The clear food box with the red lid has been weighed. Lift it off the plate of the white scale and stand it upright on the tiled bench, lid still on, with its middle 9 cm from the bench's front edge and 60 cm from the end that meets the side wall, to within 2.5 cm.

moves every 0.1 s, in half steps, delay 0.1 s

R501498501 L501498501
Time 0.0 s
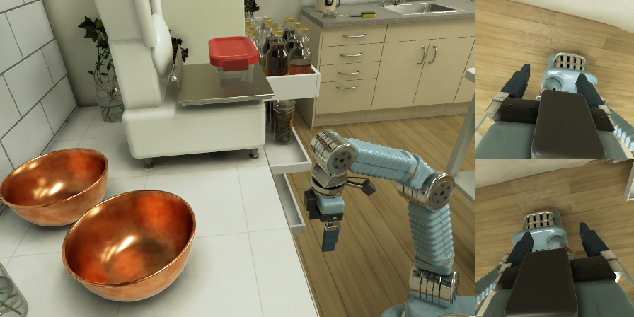C534 R543651390500600500487500599094e609632411 L555651290500600500487500599094e623633281

R503492500 L503492500
R503482500e499484499 L503482500e499484501
R501466499e500466500 L501466499e500466500
R500452500e499456499 L501452501e497456500
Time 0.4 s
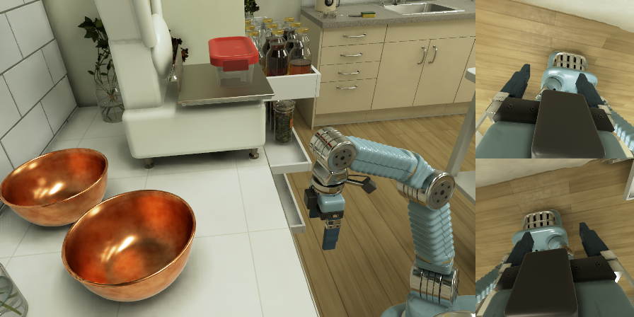C534 R543647390500600500487500599094e609628411 L555647290500600500487500599094e623630281

R501442501e493456493 L501442501e494454506
R501444501e494458494 L500444500e496456507
R501448501e497456497 L501448501e499454504
R503454500e499456499 L503452500e500456500
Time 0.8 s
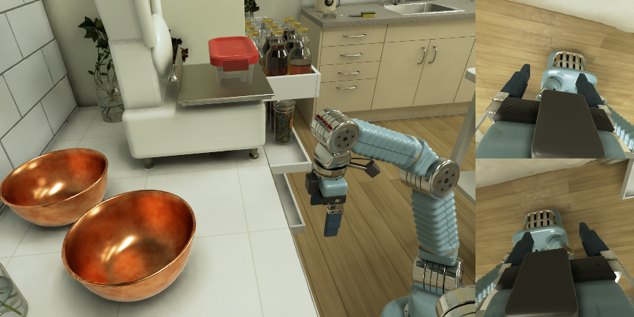C534 R543636391500600500487500599094e608619410 L555636290500600500487500599094e623620282

R501454499e500456500 L503454500e500456497
R503452500e499456499 L500452500e499456499
R501454501e500454500 L500454500e497456497
R503462500e504454504 L501462501e503456494
